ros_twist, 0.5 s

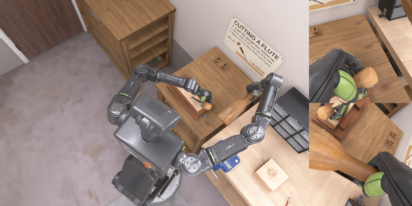R 602 -310 1093, -13 -38 -92, 31 86 -40, 0, tips 14 49 119, 21 44 123, 4 42 123, -12 47 122, -27 47 108. L 473 -105 985, -28 -41 -87, -95 27 18, 32, tips 8 -19 124, 22 -66 125, 5 -67 125, -12 -66 121, -27 -62 109. Base. Camera -173 -203 2278, 33 26 -91, 59 -81 -2

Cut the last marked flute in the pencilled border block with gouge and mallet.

right_twist: {linear: {x: -0.001, y: -0.005, z: 0.004}, angular: {x: 0.01, y: 0.01, z: 0.01}}
right_gripper: {position: 0.000}
right_thumb: {thumb_x: 0.000, thumb_y: 0.000, thumb_z: 0.000}
right_index: {index_x: 0.000, index_y: 0.000, index_z: 0.000}
right_middle: {middle_x: 0.000, middle_y: 0.000, middle_z: 0.000}
right_ring: {ring_x: 0.000, ring_y: 0.000, ring_z: 0.000}
right_little: {little_x: 0.000, little_y: 0.000, little_z: 0.000}
left_twist: {linear: {x: 0.001, y: 0.001, z: 0.000}, angular: {x: 0.00, y: 0.00, z: 0.00}}
left_gripper: {position: 0.017}
left_thumb: {thumb_x: -0.003, thumb_y: 0.001, thumb_z: 0.000}
left_index: {index_x: 0.000, index_y: 0.003, index_z: -0.002}
left_middle: {middle_x: 0.000, middle_y: 0.000, middle_z: 0.000}
left_ring: {ring_x: -0.001, ring_y: -0.002, ring_z: 0.001}
left_little: {little_x: 0.000, little_y: 0.000, little_z: 0.000}
cmd_vel: {linear: {x: 0.000, y: 0.000}, angular: {z: 0.002}}
